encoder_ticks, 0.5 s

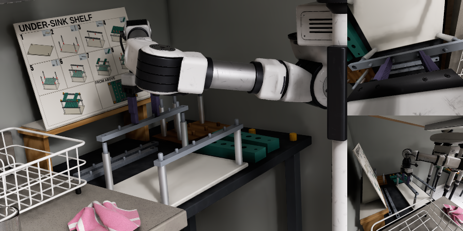R joints -61 101 82 104 78 95 135, 722 66 1034, 1 0 -100, -1 100 0, 73. Torso joints 662. Base. Camera -320 1098 1406, 65 -72 -25, -75 -65 -9
1352,3198,2976,3235,2932,3127,3583,73,662,0,0,2048

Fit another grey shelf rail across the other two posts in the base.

1351,3186,2990,3242,2946,3115,3580,63,663,0,0,2048
